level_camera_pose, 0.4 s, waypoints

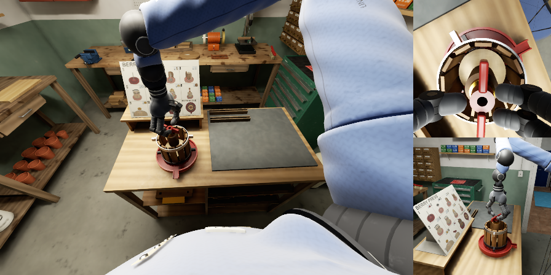R -165 449 429, 1 100 0, -45 1 -89, 30, tips 0 -29 159, 15 24 160, -15 23 159. Base. Head -10 50. Camera 1545, 0 77 64, 100 0 0
R459612357501600500455501411030t500500500i500500500m500500500 B500500500 E500500

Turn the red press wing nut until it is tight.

R459612357501600500455500410086t500473517i500530518m500529518
